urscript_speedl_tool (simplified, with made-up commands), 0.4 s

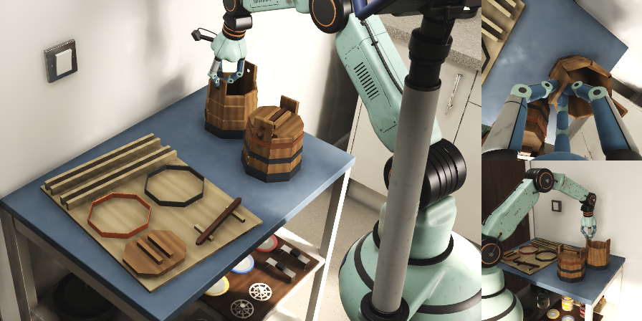R 12 906 1530, -16 98 12, 61 1 79, 5, tips 0 -15 146, 5 6 143, -7 6 142. Base. Camera 1079, 5 61 79, 100 -7 0

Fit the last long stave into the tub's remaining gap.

speedl(in_tool([0.000, 0.000, 0.000, 0.00, 0.00, 0.00]), a=5)
rq_move(241)
set_thumb([0.000, 0.004, -0.006])
set_index([0.004, -0.005, 0.000])
set_middle([-0.004, -0.001, 0.000])
set_base([0.000, 0.000, 0.000])
